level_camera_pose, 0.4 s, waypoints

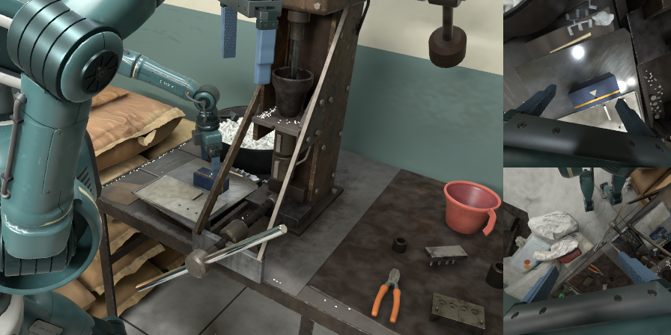R 2 204 663, 0 100 0, -41 0 91, 110. L -81 689 1217, 6 100 1, 35 -1 -94, 110. Base. Camera 800, 3 49 87, 100 -6 0
R500551416500600500459500591110 L480672554506600501535499406110 B500500500

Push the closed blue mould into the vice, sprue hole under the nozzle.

L479673554537593500503499400110
